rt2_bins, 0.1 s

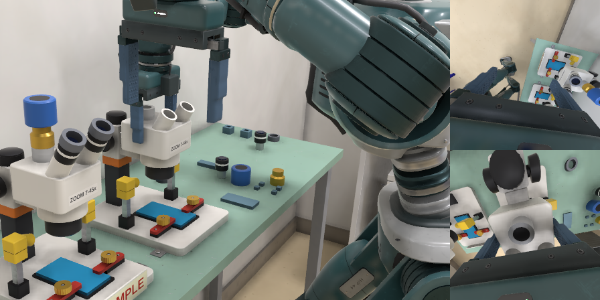R 454 -21 181, 0 0 -100, -35 -94 0, 96. L 329 366 351, 1 0 -100, 94 -35 1, 110. Base. Camera 175 1018 541, 12 -93 -35, -99 -15 4

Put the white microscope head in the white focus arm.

0 128 128 127 128 129 128 0 128 128 128 128 128 128 0 128 128 128
